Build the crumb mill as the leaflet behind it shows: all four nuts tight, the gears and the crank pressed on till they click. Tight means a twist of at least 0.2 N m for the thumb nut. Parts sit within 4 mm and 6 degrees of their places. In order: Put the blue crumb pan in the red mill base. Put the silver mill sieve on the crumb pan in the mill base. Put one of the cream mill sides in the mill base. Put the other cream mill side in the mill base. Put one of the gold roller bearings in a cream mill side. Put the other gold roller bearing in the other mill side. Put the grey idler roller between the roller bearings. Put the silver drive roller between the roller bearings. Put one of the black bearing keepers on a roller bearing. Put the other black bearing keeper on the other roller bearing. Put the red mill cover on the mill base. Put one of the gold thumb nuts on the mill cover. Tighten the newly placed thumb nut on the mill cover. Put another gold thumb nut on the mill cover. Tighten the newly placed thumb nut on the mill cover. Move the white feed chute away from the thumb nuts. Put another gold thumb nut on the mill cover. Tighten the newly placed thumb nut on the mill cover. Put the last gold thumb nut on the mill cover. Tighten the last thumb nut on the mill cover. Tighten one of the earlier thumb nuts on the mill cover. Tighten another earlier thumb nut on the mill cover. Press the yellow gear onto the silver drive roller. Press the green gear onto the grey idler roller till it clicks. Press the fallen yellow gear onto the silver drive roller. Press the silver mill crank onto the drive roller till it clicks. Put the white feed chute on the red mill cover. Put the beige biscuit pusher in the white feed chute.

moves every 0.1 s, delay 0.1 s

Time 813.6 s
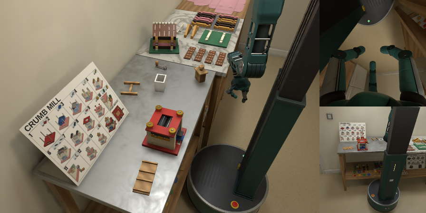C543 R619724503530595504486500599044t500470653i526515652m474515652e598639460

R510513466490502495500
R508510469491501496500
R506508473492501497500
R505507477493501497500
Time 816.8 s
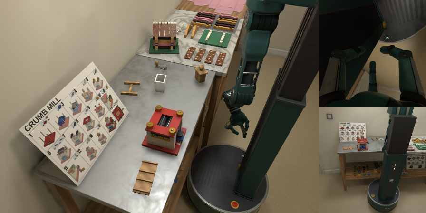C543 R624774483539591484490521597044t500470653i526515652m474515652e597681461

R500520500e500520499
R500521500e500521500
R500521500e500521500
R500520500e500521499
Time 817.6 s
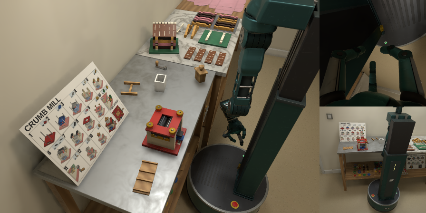C543 R624792483539591484490521597044t500470653i526515652m474515652e597699461

R500521500e500521500
R500522500e500521500
R500522500e500521500
R500519500e500521499
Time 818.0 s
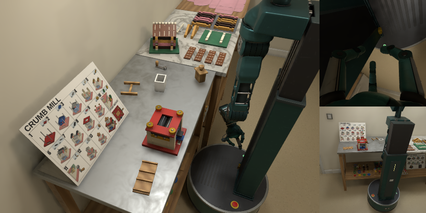C543 R624802483539591484490521597044t500470653i526515652m474515652e597708461

R500520500e500520500
R500520500e500520499
R500521500e500521500
R500521500e500521500
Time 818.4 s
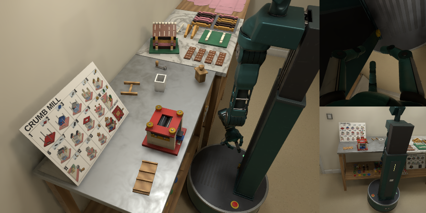C543 R624811483539591484490521597044t500470653i526515652m474515652e597717461

R500521500e500521500
R500521500e500521500
R500520500e500521499
R500520500e500521499
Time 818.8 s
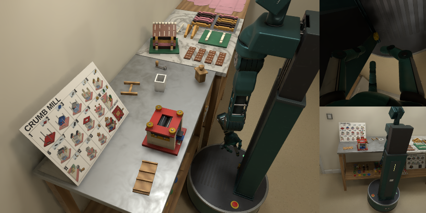C543 R624821483539591484490521597044t500470653i526515652m474515652e597727461

R500520500e500521499
R500519500e500521498
R500516500e500520496
R500513500e500516496
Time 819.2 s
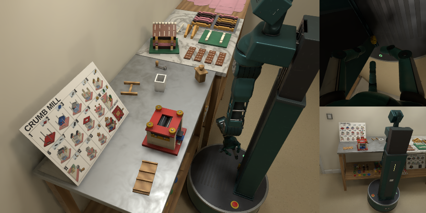C543 R624828483539591484490521597044t500470653i526515652m474515652e597736460

R500510500e500511499
R500507500e500506500
hold
hold
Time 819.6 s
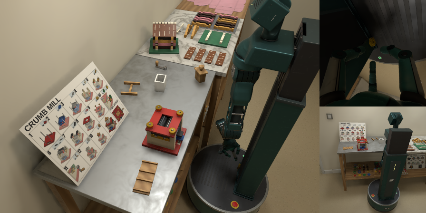C543 R624831483539591484490521597044t500470653i526515652m474515652e597739459

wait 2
R500502500
R500508500e500508500
R500515500e500516499
R500520500e500521500
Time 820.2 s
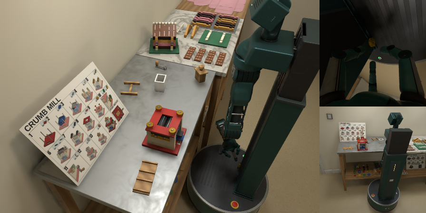C543 R624833483539591484490521597044t500470653i526515652m474515652e597742460

R500520500e500521499
R500515501e500516499
R500507500
hold
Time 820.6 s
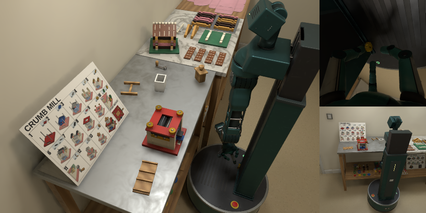C543 R624840483539591484490521597044t500470653i526515652m474515652e597749459

hold
hold
hold
R515501497
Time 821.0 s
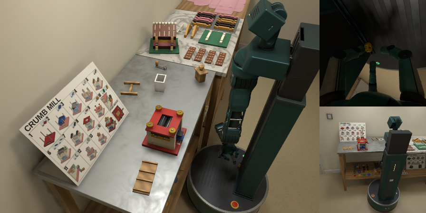C543 R625841483539591484490521597044t500470653i526515652m474515652e597749460

R527501494501501500500
R520500495
R507500498500500499500
hold
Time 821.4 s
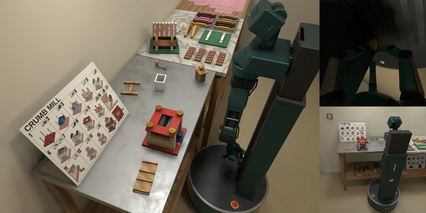C543 R632841481539591485491520597044t500470653i526515652m474515652e594749460

hold
R501509500
R502515500
R502511500
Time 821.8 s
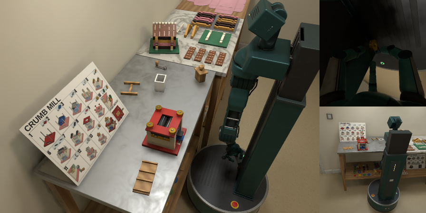C543 R632844481539591484491521597044t500470653i526515652m474515652e595749463

hold
R500501500
hold
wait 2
Rt500506500i496498500m505497500
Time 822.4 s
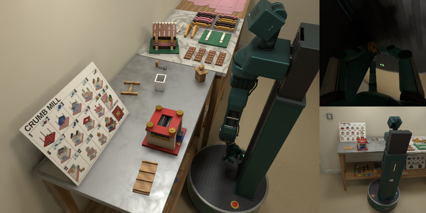C543 R632845481539591484491521597044t500470653i526515652m474515652e595749464

Rt500512500i491495500m509495500
Rt500508500i493496500m507496500
Rt500505498i493496498m507496498
Rt500502500i499499500m501499500
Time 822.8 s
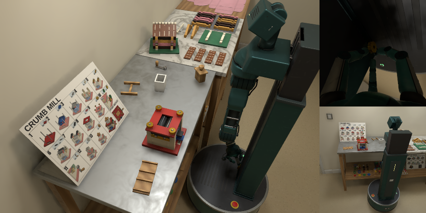C543 R632845481539591484491521597026t500480652i518511652m482511652e595749464

Rt500502500i499499500m502499500
Rt500507497i492495496m509495496
Rt500501500i499500500m501499500
Rt500502499i498499499m502499499
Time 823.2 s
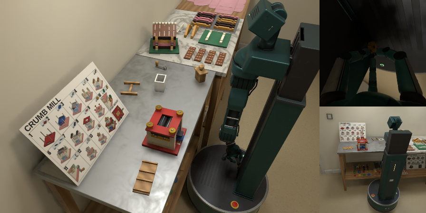C543 R632845481539591484491521597014t500485651i514508650m487507650e595749464

Rt500506498i493496497m507496497
Rt500499501i501501501m499501501
Rt500502500i496498499m504498499
Rt500495502i505503503m495503503
